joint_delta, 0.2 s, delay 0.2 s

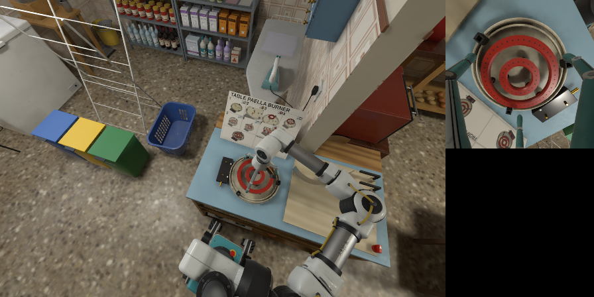R joints 97 23 -91 97 -89 89 137, 481 29 892, 1 0 -100, -47 88 0, 175, tips 0 -109 193, 93 54 192, -94 54 192. Torso joints 292. Base. Camera 108 26 1798, 42 23 -88, 47 -88 0

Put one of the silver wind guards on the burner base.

R508529507503509509422500t500515507i490495507m510494507 B500500500
